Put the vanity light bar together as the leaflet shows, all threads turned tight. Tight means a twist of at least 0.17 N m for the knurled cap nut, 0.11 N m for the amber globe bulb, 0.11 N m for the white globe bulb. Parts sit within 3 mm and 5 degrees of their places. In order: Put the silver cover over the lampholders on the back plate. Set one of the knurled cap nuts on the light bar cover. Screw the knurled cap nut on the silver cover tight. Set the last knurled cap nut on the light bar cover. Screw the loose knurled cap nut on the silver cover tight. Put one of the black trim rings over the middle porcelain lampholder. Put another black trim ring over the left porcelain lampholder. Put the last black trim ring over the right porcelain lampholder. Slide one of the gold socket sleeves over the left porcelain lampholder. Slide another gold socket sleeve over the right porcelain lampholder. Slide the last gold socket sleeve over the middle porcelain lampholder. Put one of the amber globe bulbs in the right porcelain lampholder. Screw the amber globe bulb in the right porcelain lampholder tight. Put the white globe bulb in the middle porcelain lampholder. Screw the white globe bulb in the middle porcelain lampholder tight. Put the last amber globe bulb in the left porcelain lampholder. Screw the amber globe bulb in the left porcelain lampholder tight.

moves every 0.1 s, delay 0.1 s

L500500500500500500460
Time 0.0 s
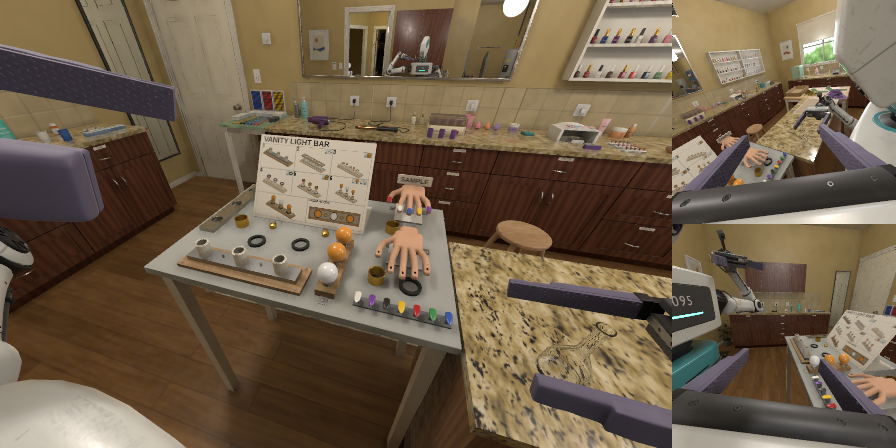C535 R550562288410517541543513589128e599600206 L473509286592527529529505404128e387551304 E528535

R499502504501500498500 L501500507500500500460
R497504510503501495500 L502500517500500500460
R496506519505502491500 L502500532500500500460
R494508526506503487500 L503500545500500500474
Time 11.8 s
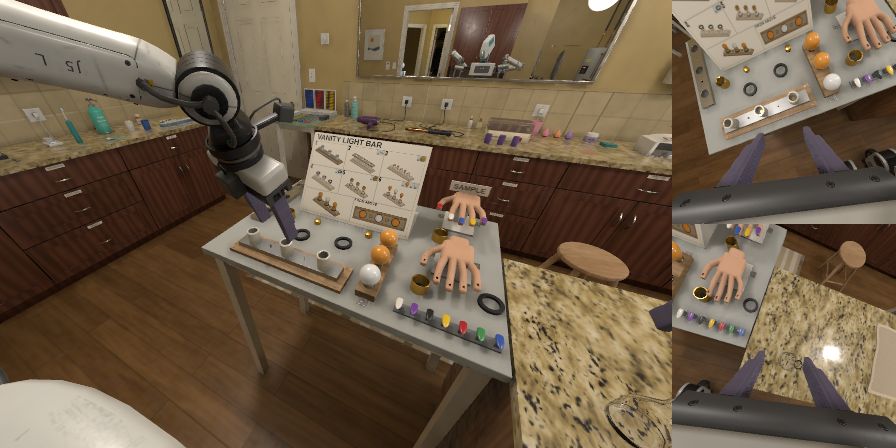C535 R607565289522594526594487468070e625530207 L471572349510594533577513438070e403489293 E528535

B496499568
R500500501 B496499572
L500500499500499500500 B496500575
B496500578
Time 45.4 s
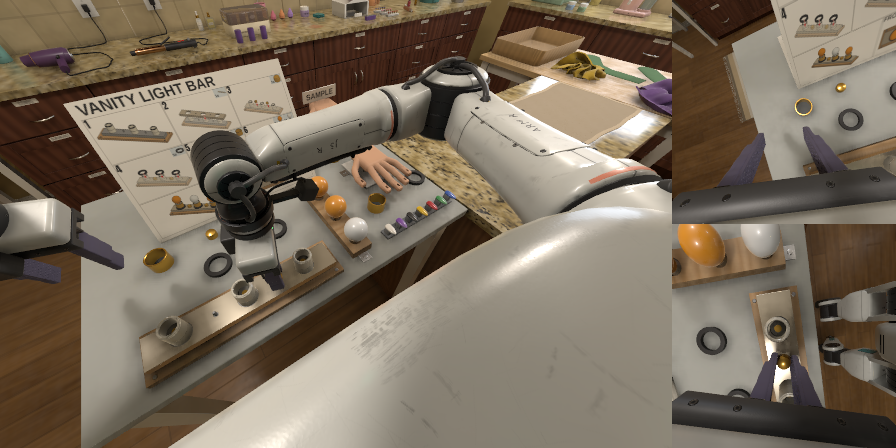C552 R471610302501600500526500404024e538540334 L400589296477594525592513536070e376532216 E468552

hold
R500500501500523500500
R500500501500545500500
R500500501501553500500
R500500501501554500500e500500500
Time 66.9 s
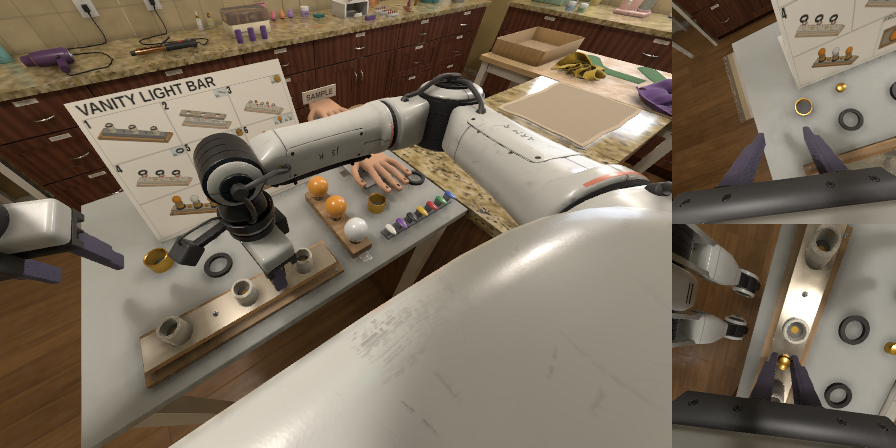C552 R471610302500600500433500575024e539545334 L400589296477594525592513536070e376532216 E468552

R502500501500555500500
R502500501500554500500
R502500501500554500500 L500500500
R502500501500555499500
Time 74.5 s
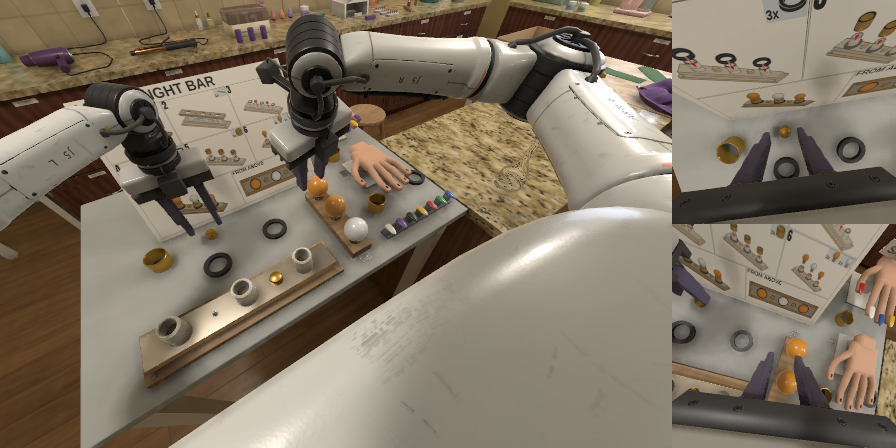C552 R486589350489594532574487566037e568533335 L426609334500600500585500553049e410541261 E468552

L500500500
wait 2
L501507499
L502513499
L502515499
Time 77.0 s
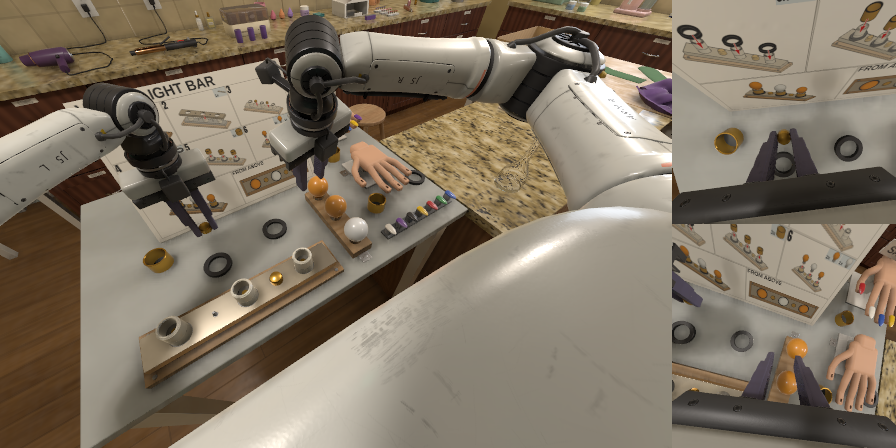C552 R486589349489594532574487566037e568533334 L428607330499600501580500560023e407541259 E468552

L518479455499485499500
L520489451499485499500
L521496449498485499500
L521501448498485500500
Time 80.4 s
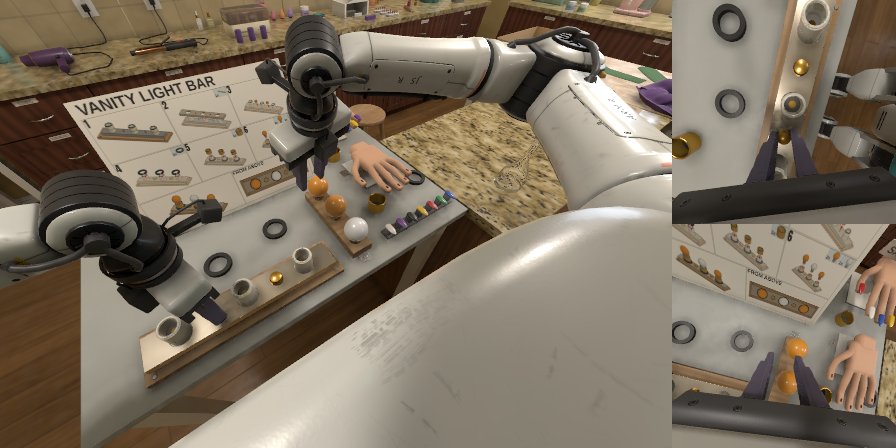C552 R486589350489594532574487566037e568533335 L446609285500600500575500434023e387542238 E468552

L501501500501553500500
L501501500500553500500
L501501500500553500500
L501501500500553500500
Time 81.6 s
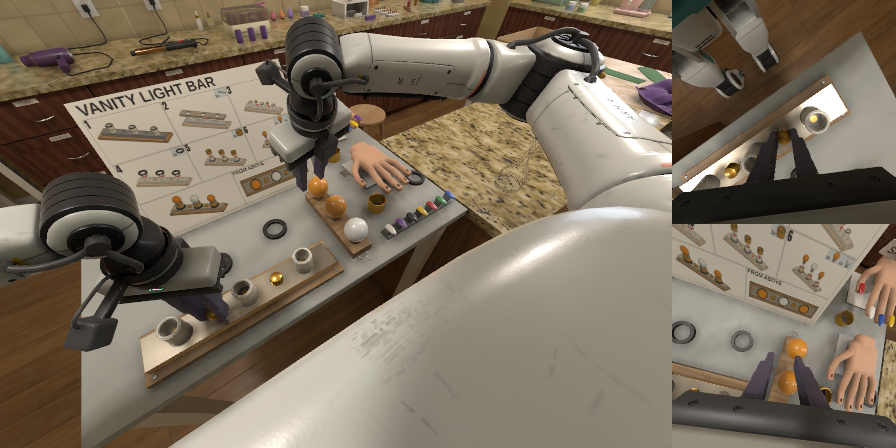C552 R486589350489594532574487566037e568533335 L446610285500600500400500499023e387539239 E468552

Re501499500 L500501500500550500512
L500501500500534500500
hold
L500501500500483500500
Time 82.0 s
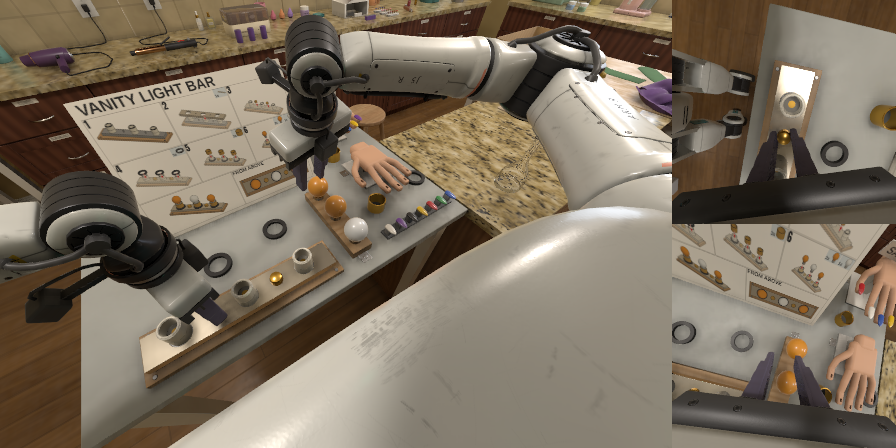C552 R486589350488594532574487566037e568533335 L446610285501600500422501562023e387537239 E468552

L500500500500458500500
L500499500500448500500
L500500500500446500500
L500500500500446500500
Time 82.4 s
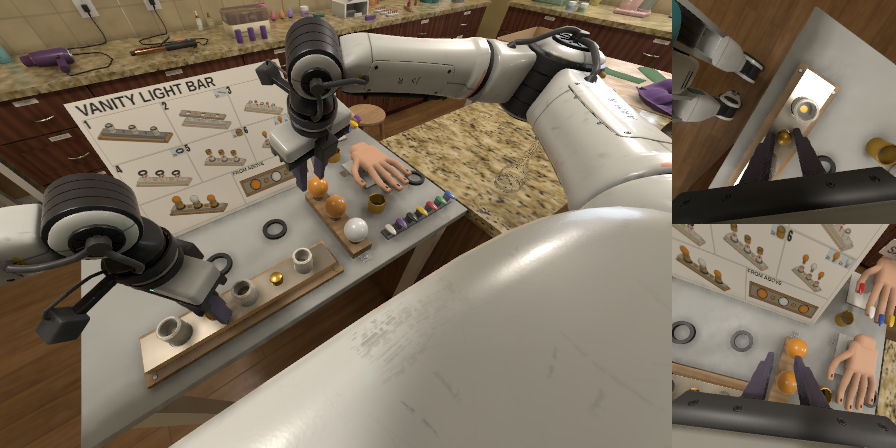C552 R486589350489594532574487566037e568533335 L446610285501600500402501518035e387538239 E468552

L500500500500446500500
L500500500500446500500
L500500500500446499500
L500500500500446499500
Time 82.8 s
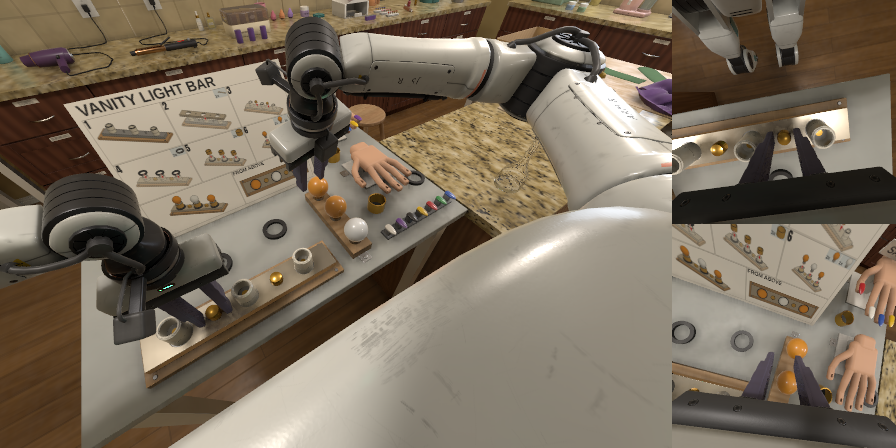C552 R486589350489594532574487566037e568533335 L446610285500600500420500440035e387539239 E468552

L500500500499446500500
L500500500499447500500
L500500500500447500500
L500500500500446500500
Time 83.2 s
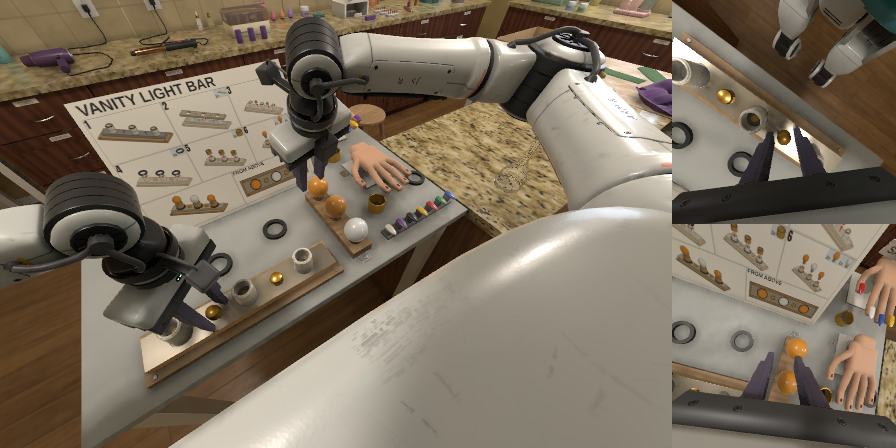C552 R486589350489594532574487566037e568533335 L446610285500600500479500402035e387541239 E468552

L500500500500446500500
L500500500500446500500e499500499
L500500500500446500500
L500500500500446500500
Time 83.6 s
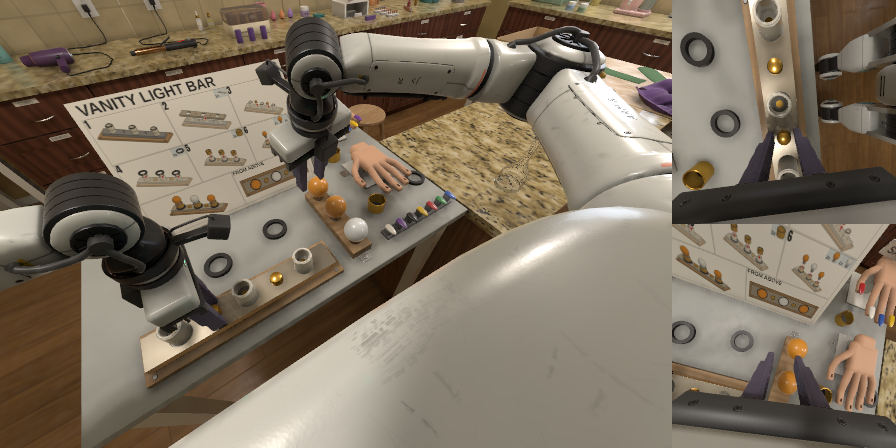C552 R486589350489594532574487566037e568533335 L446610285500600500565500424035e387542238 E468552

L500500500500446500500
L500500500500446500500
L500500500500447500500
L500500500500447500500
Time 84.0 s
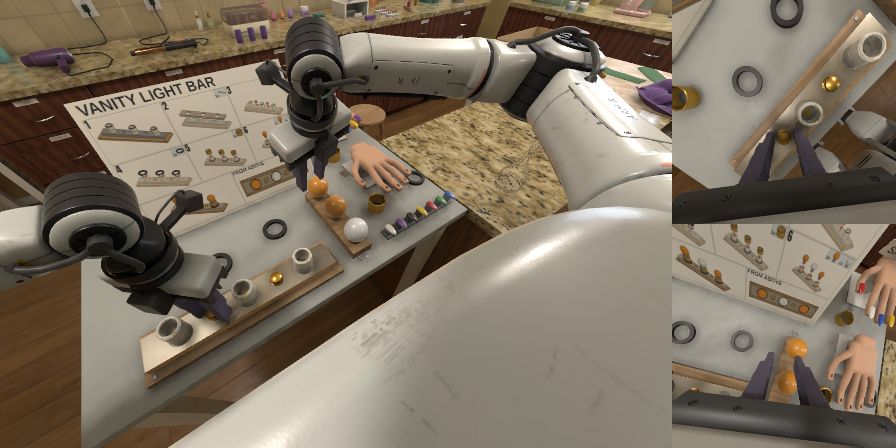C552 R486589350489594532574487566037e568533335 L446610285500600500600500496035e387543238 E468552

L500500500500446500500
L500500500500446500500e500501500
L500500500500446500500
L500500500500446500500
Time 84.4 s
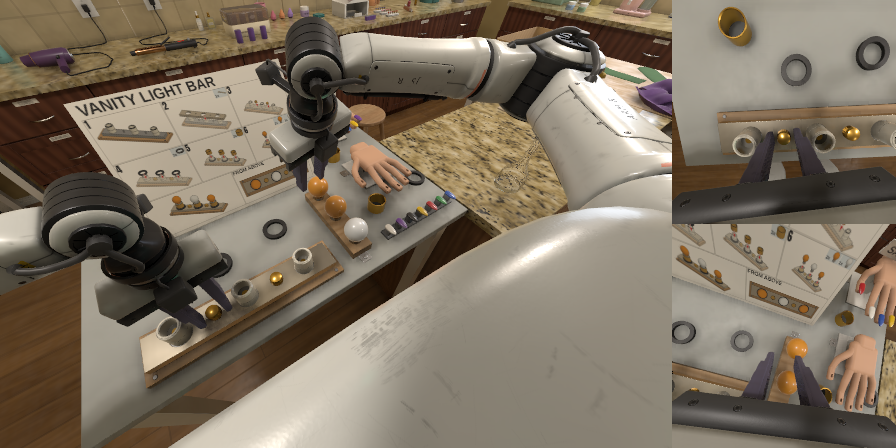C552 R486589350489594532574487566037e568533335 L446610285500600500571500570035e387545238 E468552

L500500500500446500500
L500500500500446500500
L500500500500450500478
L500500500500466500500
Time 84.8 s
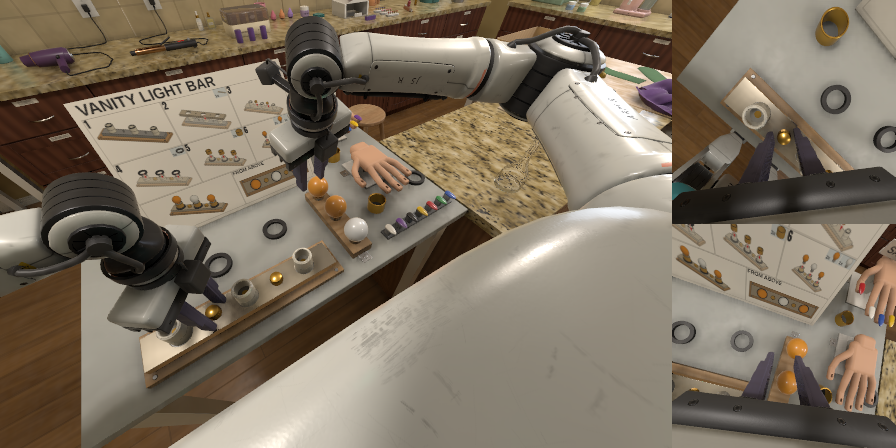C552 R486589350489594532574487566037e568533335 L446610285500600500507500600035e387547238 E468552

L501500500500483500500
hold
hold
hold
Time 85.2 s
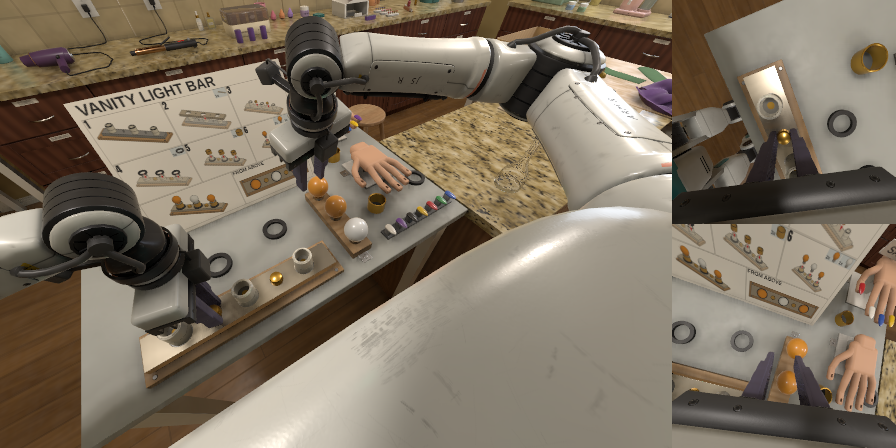C552 R486589350489594532574487566037e568533335 L446610285500600501464499593024e388548238 E468552

hold
hold
L500501500500522500500
L500501500500545500500
L500501500500553500500
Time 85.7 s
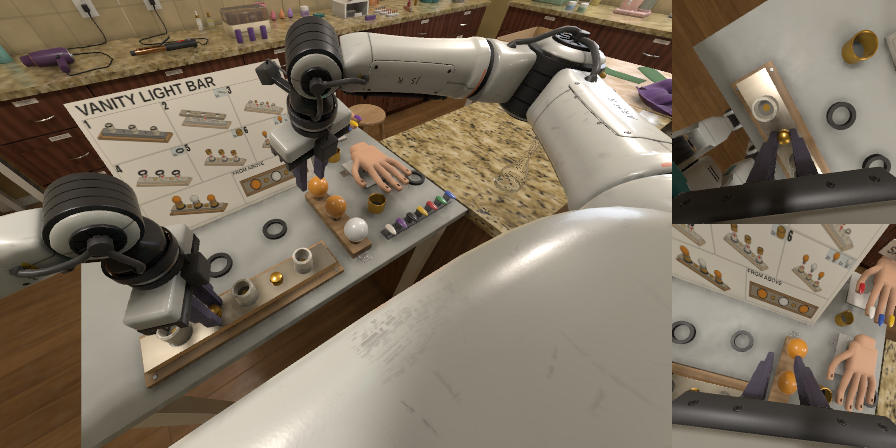C552 R486589350489594532574487566037e568533335 L446610285500600501487499599023e387547238 E468552

L500501500500554500500e499493500
L500501500500554500500
L500501500500554500500
L500501500500554500500
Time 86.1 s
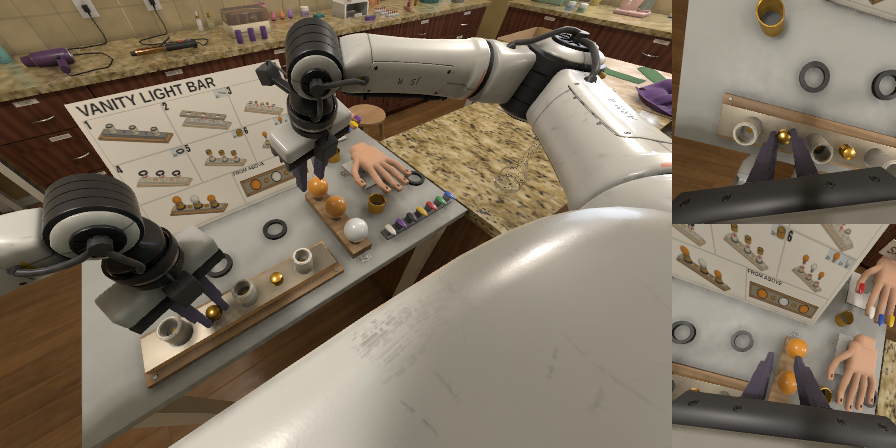C552 R486589350489594532574487566037e568533335 L446610285500600500564500577023e387545238 E468552

L500501500500554500500
L500501500500554500500
L500501500501554500500
L500501500501553500500
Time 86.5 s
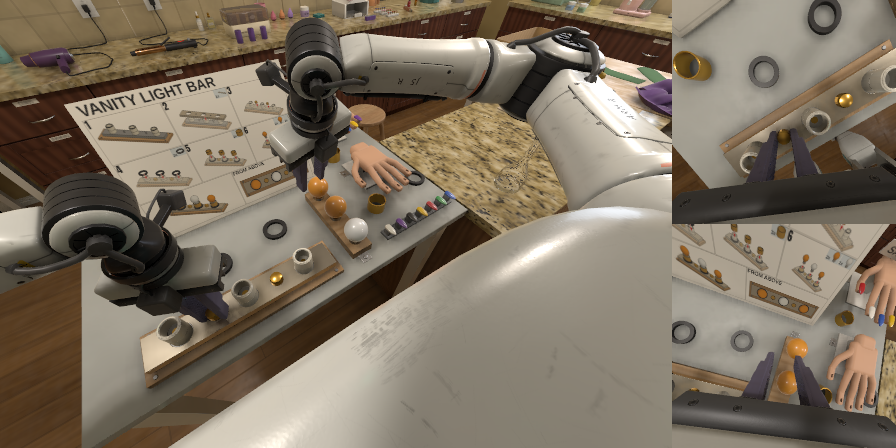C552 R486589350489594532574487566037e568533335 L446610285501600500600499506023e387544238 E468552

L501501500500553500500
L501501500500554501500
L501501500500554500500
L501500500500554500500e499494500
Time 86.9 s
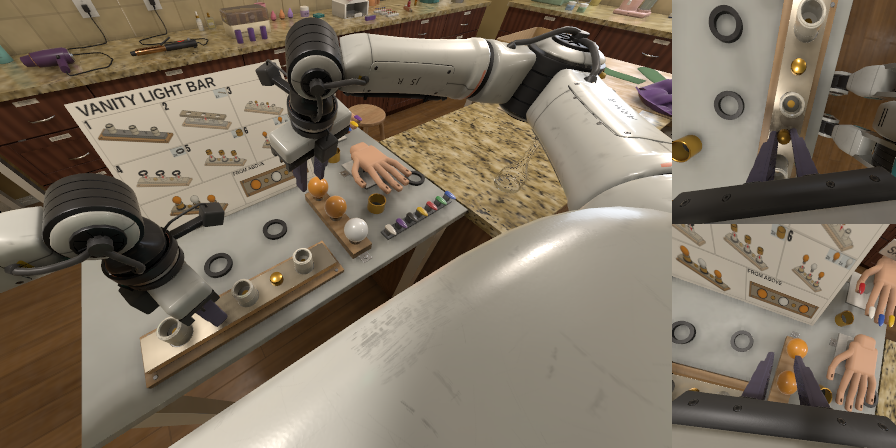C552 R486589350489594532574487566037e568533335 L446610285500600500573500431023e387543238 E468552

L501500500500554500500
L501500500500554500500
L501500500500554500500
L501500500500554500500
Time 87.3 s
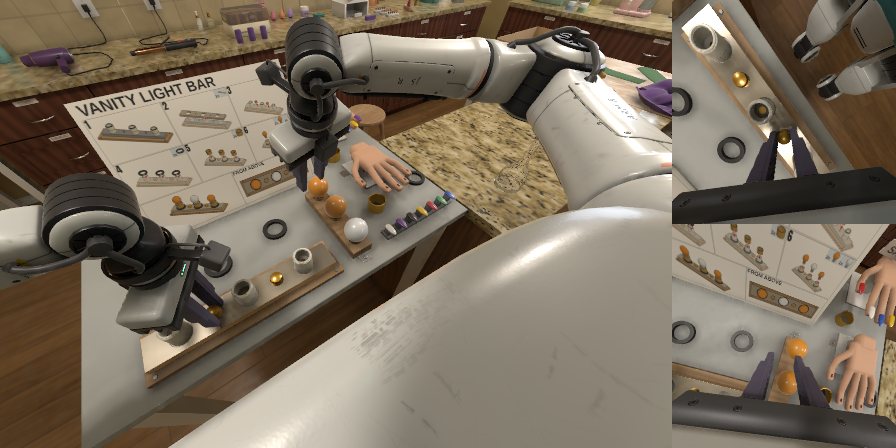C552 R486589350489594532574487566037e568533335 L446610285500600500500500400023e387541238 E468552

L501500500500554500500
L501500500500554500500
L501500500500554500500
L501500499500554500500
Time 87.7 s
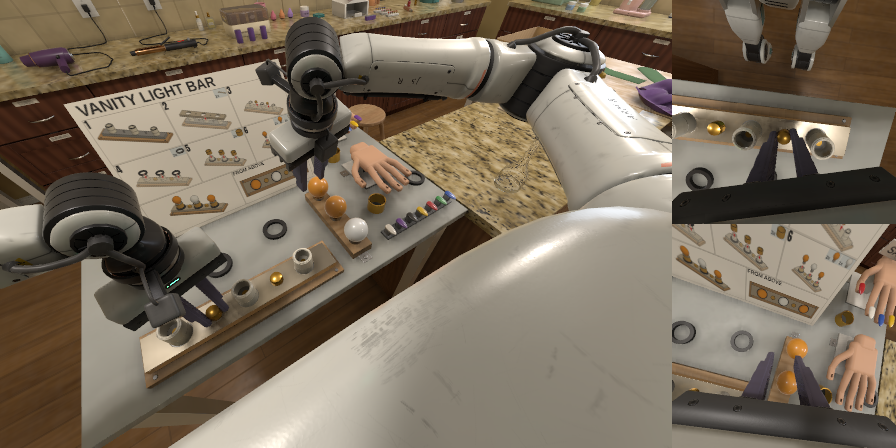C552 R486589350489594532574487566037e568533335 L446610285500600500427500432023e387540239 E468552

L501500499500554500500
L501500499500554500500e500496500
L501500499500554500500
L501500499500554500500
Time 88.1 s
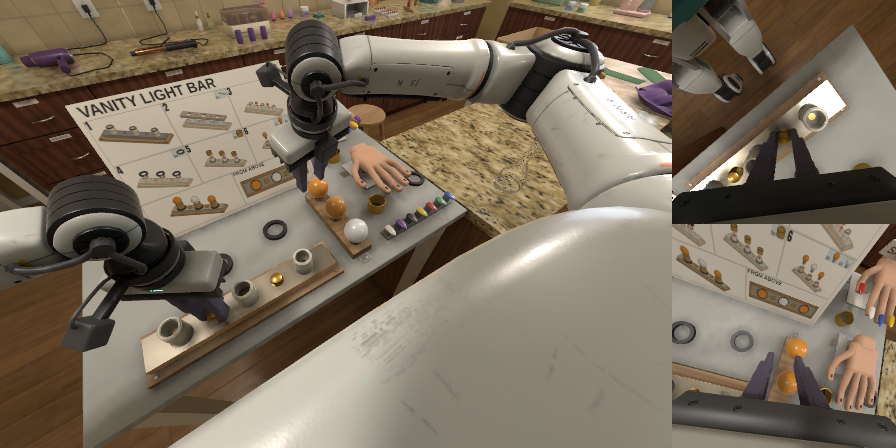C552 R486590350489594532574487566037e568534334 L446611285500600500400500507023e387540239 E468552

L500500499500551500512
L500500499500535500500
L500500499500513500500
L500500500500483500500
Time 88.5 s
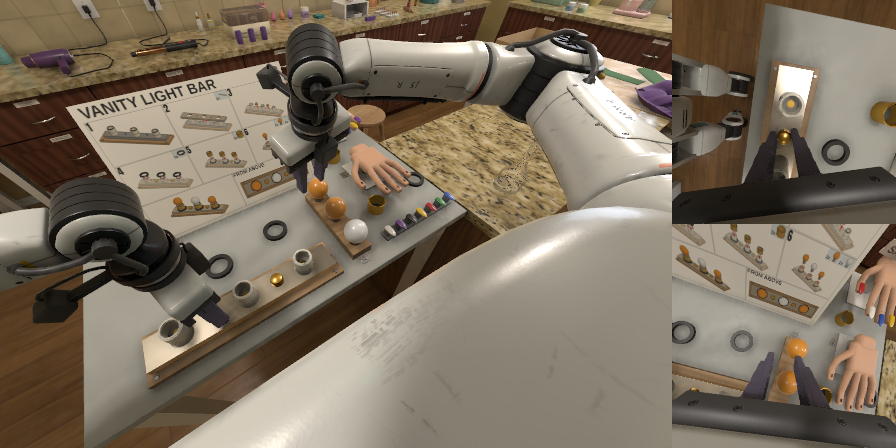C552 R486590349489594532574487566037e568534335 L446611285500600500423500563035e387539239 E468552

L500500501500458500500
L500500501500448500500
L500500500500446500500e500500500
L500500500500446500500
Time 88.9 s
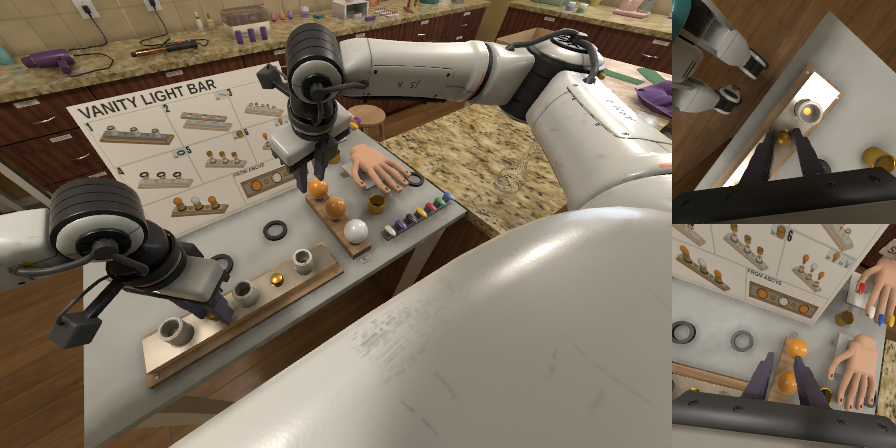C552 R486590350489594532574487566037e568534335 L446611285500600500400500508035e387540239 E468552

L500500500500446500500
L500500500500446500500
L500500500500446500500
L500500500500446499500e499500499
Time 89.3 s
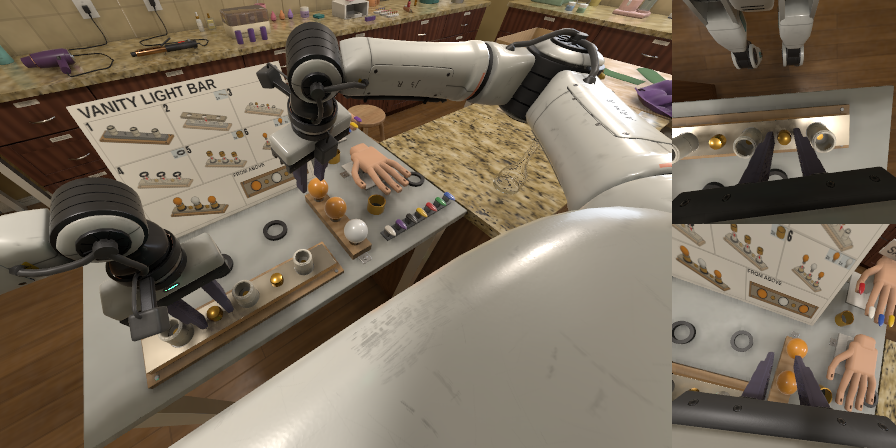C552 R486590350489594532574487566037e568534335 L446611285500600500427500432035e387541239 E468552

L500500500500446499500
L500500500500446500500
L500500500500447500500
L500500500500447500500
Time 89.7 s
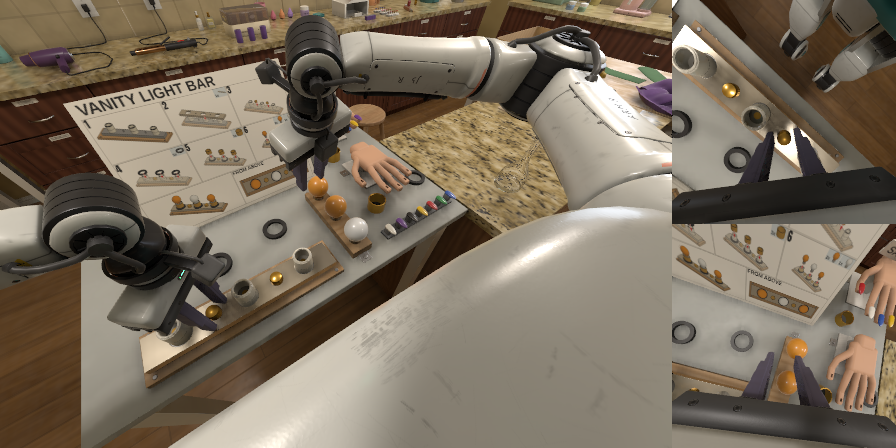C552 R486589349489594532574487566037e568533335 L446610285500600500490500401035e387540239 E468552

L500500500500446500500
L500500500500446499500
L500500500500446499500
L500500500500446500500
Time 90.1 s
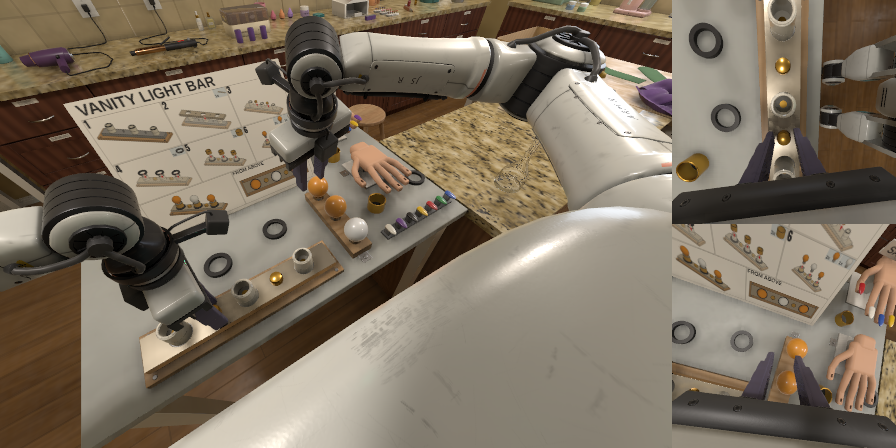C552 R486589350489594532574487566037e568533335 L446610285501600500573500431035e387542238 E468552

L500500500500446500500e500500500
L500500500500446500500
L500500500500446500500
L500500500500447500500
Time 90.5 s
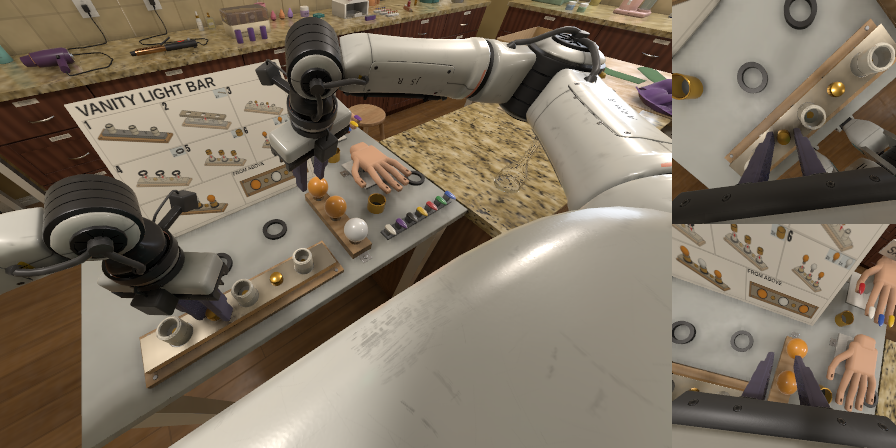C552 R486589350489594532574487566037e568533335 L446610285500600500600500507035e387543238 E468552

L500500500500447500500
L500500500500446499500
L500500500500446499500
L500501499499446500500e501502501
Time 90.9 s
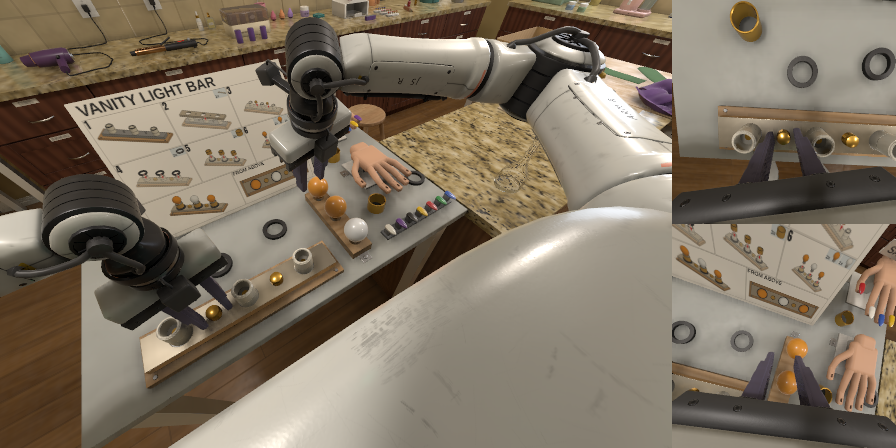C552 R486589349489594532574487566037e568533335 L446610285501600501571499570035e387545238 E468552

L500500500499446500500
L500500501500446500500
L500500500500450500477
L500500500500466500500
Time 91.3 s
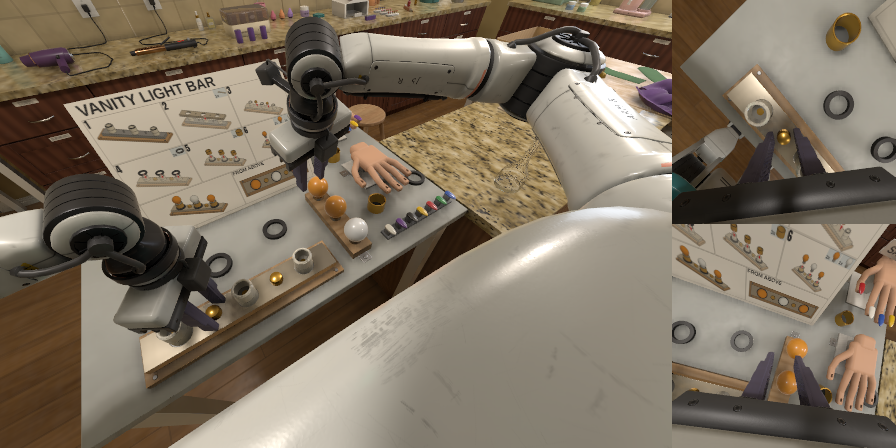C552 R486589350489594532574487566037e568533335 L446610285501600500497500600035e387547238 E468552

L500500500500483500500
hold
L500500500500499500500
hold
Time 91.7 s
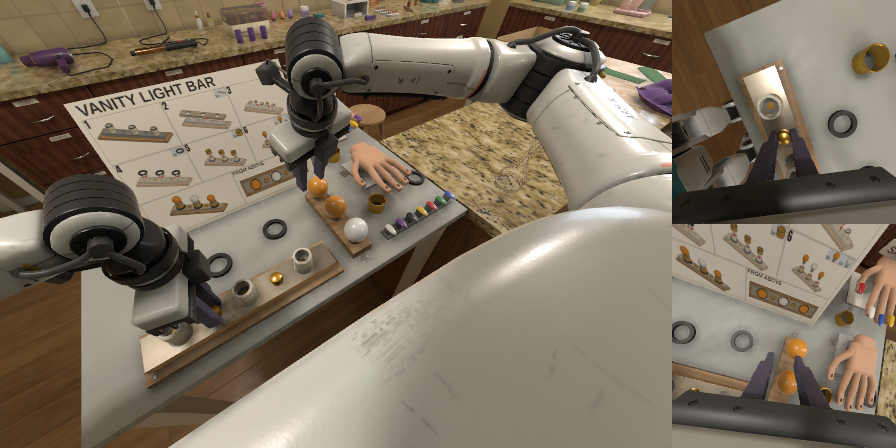C552 R486589350489594532574487566037e568533335 L446610285500600501464500593024e387548238 E468552

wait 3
L500500500500523500500
L500500500500546500500
L500500500500553500500
L500500500500553500500e499491501
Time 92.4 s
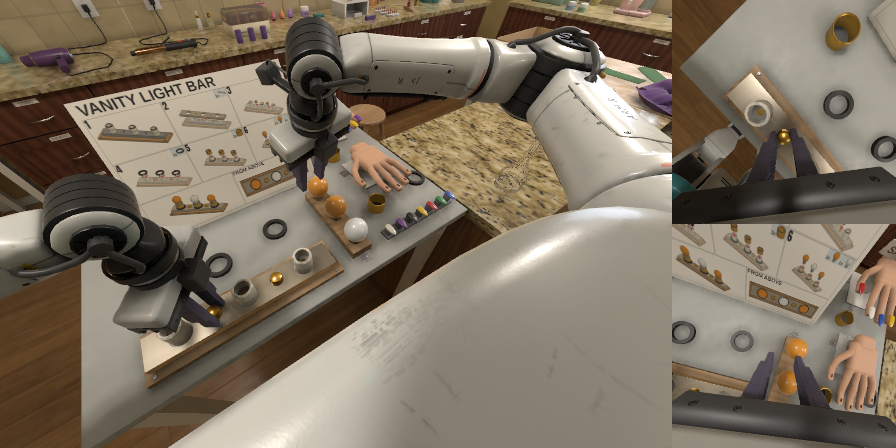C552 R486589350489594532574487566037e568533335 L446610285501600500507500600024e387547238 E468552

L500500500500554500500
L500500500500554500500
L500500500501554500500
L500500500501554500500
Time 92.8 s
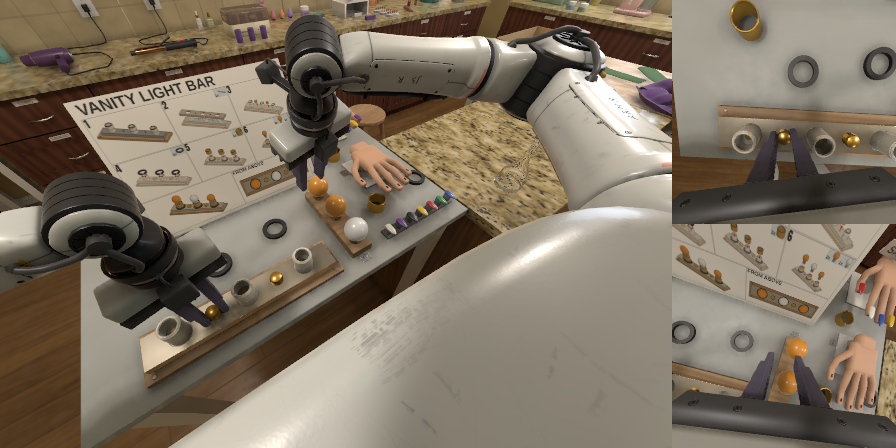C552 R486589350489594532574487566037e568533335 L446610285501600500571500570024e387544238 E468552

L500500500501554500500
L500500500500553500500
L500500500500553500500
L501500500501554500500
